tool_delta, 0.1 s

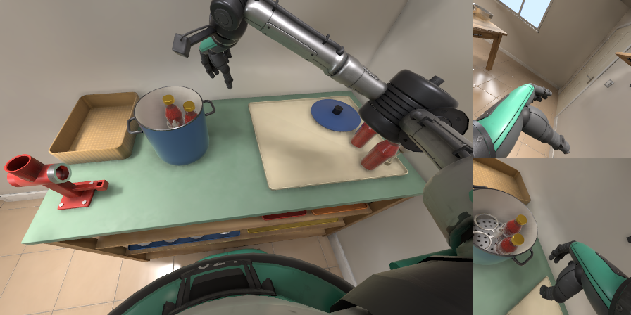R -39 273 455, 20 97 16, -61 0 79, 57, tips 15 11 124, 23 83 126, 7 84 126, -10 40 66, -22 39 60. L -647 286 58, -60 32 73, 78 1 63, 96, tips 15 12 123, 21 -106 124, 4 -106 125, -13 -107 122, -28 -104 102. Base. Camera 542, 1 82 57, 100 -1 0

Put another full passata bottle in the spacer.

R455462513500506498501t500500500i500500500m500500500r500500500l500500500 L500500500 B500500500
